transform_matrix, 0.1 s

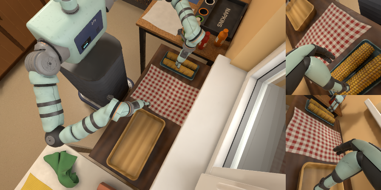R 457 -150 149, 0 0 -100, 54 84 0, 81, tips 13 -10 103, 18 89 104, 3 90 105. L 508 229 111, -2 38 -93, -2 93 38, 64, tips 13 -1 104, 18 -78 105, 4 -77 105. Base. Camera 603 -333 984, -18 29 -94, 85 52 -1
right matrix: -0.844 0.536 0.002 0.457 0.536 0.844 0.001 -0.150 -0.001 0.002 -1.000 0.149; gripper: 0.081; thumb: 0.013 -0.010 0.103; index: 0.018 0.089 0.104; middle: 0.003 0.090 0.105
left matrix: -1.000 -0.018 -0.021 0.508 -0.025 0.926 0.377 0.229 0.012 0.378 -0.926 0.111; gripper: 0.064; thumb: 0.013 -0.001 0.104; index: 0.018 -0.078 0.105; middle: 0.004 -0.077 0.105
base: 0.000 0.000 0.000

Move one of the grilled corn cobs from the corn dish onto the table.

left matrix: -1.000 -0.021 -0.017 0.508 -0.026 0.926 0.377 0.228 0.008 0.377 -0.926 0.091; middle: 0.004 -0.078 0.105
